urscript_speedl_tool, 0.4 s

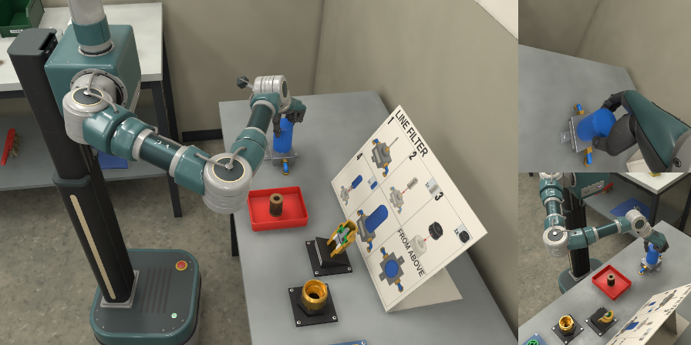R 85 851 1045, 0 100 0, 56 0 83, 48, tips 15 16 124, 24 79 125, 6 78 125, -10 43 56, -22 42 51. Base. Camera 968, 1 70 71, 100 -1 0

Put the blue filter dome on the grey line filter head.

speedl(in_tool([0.005, -0.002, 0.001, 0.01, 0.00, 1.98]), a=5)
rq_move(166)
set_thumb([0.000, 0.000, 0.000])
set_index([0.000, 0.000, 0.000])
set_middle([0.000, 0.000, 0.000])
set_ring([0.000, 0.000, 0.000])
set_little([0.000, 0.000, 0.000])
set_base([0.000, 0.000, 0.000])
